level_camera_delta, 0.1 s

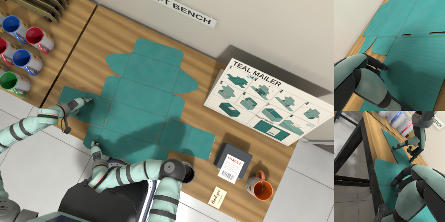R -316 1092 -60, -5 99 13, -34 -14 93, 25, tips 13 13 90, 13 66 91, 5 37 63. L -389 1080 137, 0 100 0, -68 0 -73, 62, tips 13 11 103, 13 -89 104, 5 -37 63. Base. Camera 1090, -1 99 11, 100 1 0

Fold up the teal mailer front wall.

R502498506500500500499t500501501i500500500m500500500 L499509500500500500485t502495502i500505502m500500500 B500500500
